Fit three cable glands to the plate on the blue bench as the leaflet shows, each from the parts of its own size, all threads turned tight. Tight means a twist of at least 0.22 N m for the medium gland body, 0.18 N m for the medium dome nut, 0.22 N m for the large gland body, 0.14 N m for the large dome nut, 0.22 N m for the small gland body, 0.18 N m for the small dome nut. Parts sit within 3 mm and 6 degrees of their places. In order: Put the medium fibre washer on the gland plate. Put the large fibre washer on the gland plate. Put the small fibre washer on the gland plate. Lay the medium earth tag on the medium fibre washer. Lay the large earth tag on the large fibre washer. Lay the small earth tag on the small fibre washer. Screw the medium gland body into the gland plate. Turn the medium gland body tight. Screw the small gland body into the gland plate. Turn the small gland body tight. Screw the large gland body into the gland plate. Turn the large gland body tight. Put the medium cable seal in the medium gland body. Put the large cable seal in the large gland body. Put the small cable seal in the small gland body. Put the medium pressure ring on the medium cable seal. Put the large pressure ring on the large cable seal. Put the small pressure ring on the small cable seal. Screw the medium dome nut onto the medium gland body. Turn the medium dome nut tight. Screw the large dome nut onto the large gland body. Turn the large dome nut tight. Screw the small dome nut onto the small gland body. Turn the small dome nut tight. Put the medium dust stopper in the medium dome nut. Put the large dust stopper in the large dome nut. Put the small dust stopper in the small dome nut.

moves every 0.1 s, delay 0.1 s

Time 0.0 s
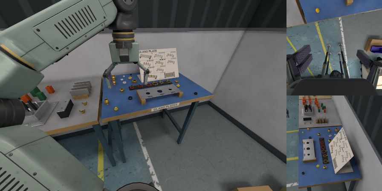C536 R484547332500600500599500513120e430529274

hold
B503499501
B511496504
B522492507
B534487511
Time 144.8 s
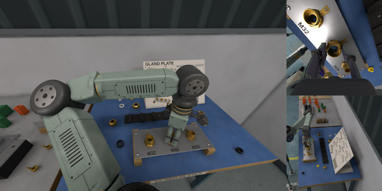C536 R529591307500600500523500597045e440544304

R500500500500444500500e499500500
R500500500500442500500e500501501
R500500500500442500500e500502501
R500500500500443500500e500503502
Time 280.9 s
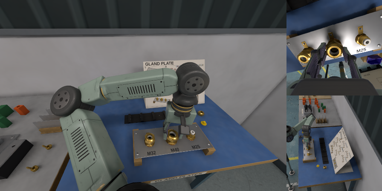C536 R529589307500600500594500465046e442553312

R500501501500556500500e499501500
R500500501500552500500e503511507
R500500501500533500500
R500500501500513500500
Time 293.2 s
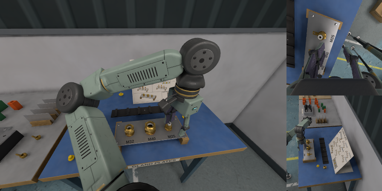C536 R529576307500600500543500410054e446550313

hold
hold
hold
hold
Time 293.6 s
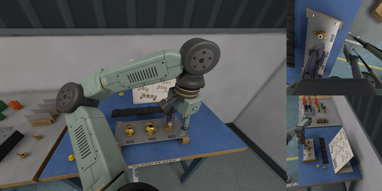C536 R529576307500600500543500410054e446550313

B499497500
B497490500
B494480500
B491471500
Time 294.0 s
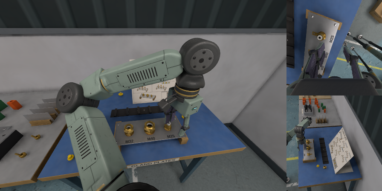C536 R529576307500600500543500410054e446550313

B490466501
B489466501
B491471500
B493479500
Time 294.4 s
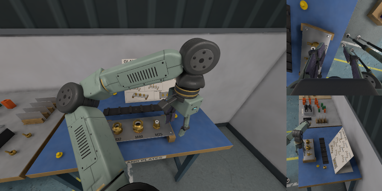C536 R529576307500600500543500410054e446550313

B497489500
hold
hold
hold
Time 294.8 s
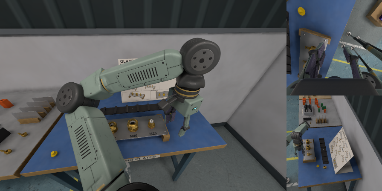C536 R529576307500600500543500410054e446550313

hold
hold
B501499500
B505493500
B512483500
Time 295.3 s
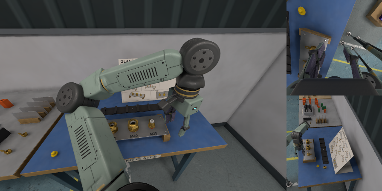C536 R529576307500600500543500410054e446550313

B519473501
B522469501
B521470501
B516478500
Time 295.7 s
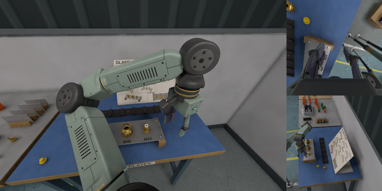C536 R529576307500600500543500410054e446550313

B509488500
hold
hold
hold
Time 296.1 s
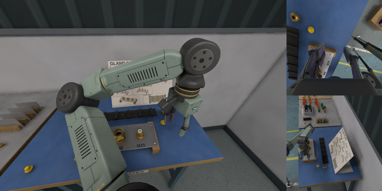C536 R529576307500600500543500410054e446550313

hold
hold
hold
B499499500
B494493500
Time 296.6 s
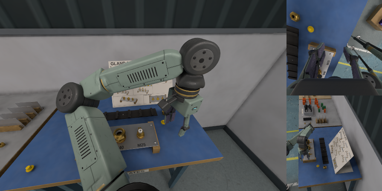C536 R529576307500600500543500410054e446550313

B487483500
B481474499
B478470499
B479472499
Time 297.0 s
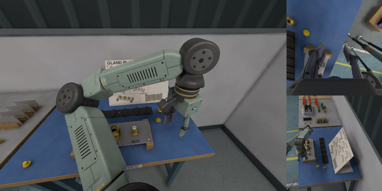C536 R529576307500600500543500410054e446550313

B483478500
B491488500
hold
hold
